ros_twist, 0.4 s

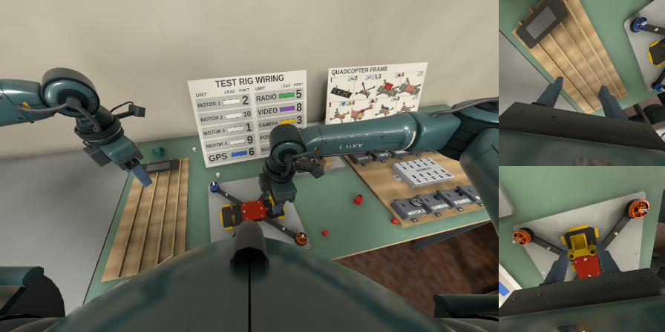R 355 -69 58, 0 0 -100, -98 -20 0, 52. L 376 286 149, 1 0 -100, -58 -81 0, 68. Base. Head 0 48. Camera 108 0 477, 67 0 -74, 0 -100 0

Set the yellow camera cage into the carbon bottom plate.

right_twist: {linear: {x: 0.000, y: 0.000, z: -0.026}, angular: {x: 0.00, y: 0.00, z: 0.00}}
right_gripper: {position: 0.042}
left_twist: {linear: {x: 0.000, y: 0.000, z: 0.000}, angular: {x: 0.00, y: 0.00, z: 0.00}}
left_gripper: {position: 0.068}
cmd_vel: {linear: {x: 0.000, y: 0.000}, angular: {z: 0.000}}
head: {pan: 0.00, tilt: 0.00}
